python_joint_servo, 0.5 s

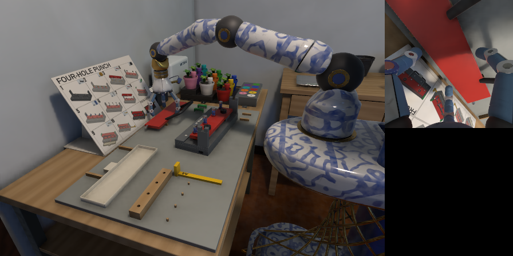R joints 10 67 -8 45 7 69 -134, 679 -144 47, -1 0 -100, -48 88 0, 103, tips 0 -60 146, 52 30 147, -51 30 146. Torso joints 521. Base. Camera 209 743 453, 32 -83 -45, -94 -34 -3
arm.servo_j([0.177, 1.164, -0.133, 0.781, 0.125, 1.213, -2.344])
arm.gripper.move(0.103)
arm.move_thumb(0.000, -0.060, 0.146)
arm.move_index(0.052, 0.030, 0.147)
arm.move_middle(-0.051, 0.030, 0.146)
torso.move(0.521)
base.move(0.000, 0.000, 0.000)

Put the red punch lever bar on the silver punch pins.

arm.servo_j([0.156, 1.172, -0.183, 0.801, 0.174, 1.181, -2.362])
arm.move_middle(-0.051, 0.029, 0.147)
